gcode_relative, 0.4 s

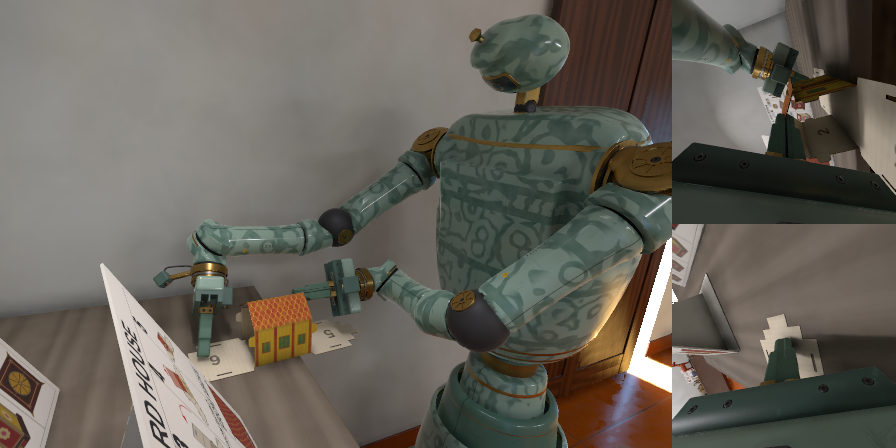R 661 -110 796, 17 63 -76, -1 -77 -64, 0. L 479 -123 873, 100 3 -1, -2 51 -86, 1. Base. Camera 730 527 1205, -43 -87 -26, -90 43 7

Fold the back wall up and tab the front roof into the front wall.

T2 G91 G1 X0.2 Y1.1 Z-0.3 A1.5 B-0.1 C-0.1 S0.0
